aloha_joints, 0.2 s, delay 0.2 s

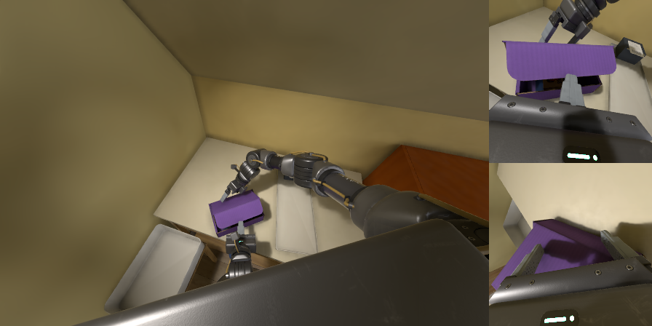R joints 54 10 -84 48 -51 4 85, 538 -42 95, -5 51 -86, 52 -72 -45, 110. L joints -9 -2 -71 91 61 -20 -5, 352 -58 162, 87 -19 -46, -21 -98 0, 0. Torso joints 947. Base. Camera 123 -18 876, 61 -15 -78, -24 -97 0
[-0.151, -0.040, -1.237, 1.587, 1.056, -0.346, -0.087, 0.00, 0.938, 0.181, -1.467, 0.831, -0.895, 0.066, 1.483, 1.00, 0.947, 0.000, 0.000, 0.000]

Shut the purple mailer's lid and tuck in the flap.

[-0.151, -0.052, -1.232, 1.574, 1.063, -0.341, -0.084, 0.00, 0.931, 0.166, -1.478, 0.791, -0.885, 0.080, 1.461, 1.00, 0.947, 0.000, 0.000, 0.000]
